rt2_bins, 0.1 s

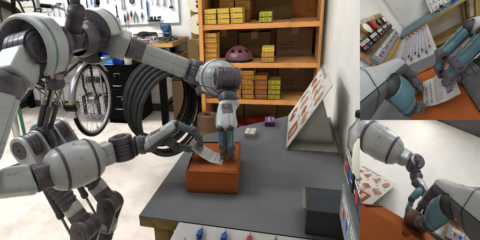R 612 -101 121, 83 26 -49, 47 14 87, 7, tips 21 45 154, 30 72 155, 6 73 155. L 707 -84 101, 0 -1 -100, -34 94 -1, 24, tips 16 -34 154, 30 -79 155, 6 -78 154. Base. Camera 993 -1143 591, -36 87 -32, 93 37 -6

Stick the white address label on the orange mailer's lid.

0 128 128 127 128 128 128 254 128 129 128 128 126 128 128 127 128 125 139 129 128 128 128 207 130 127 128 128 128 128 128 128 128 128 128 128
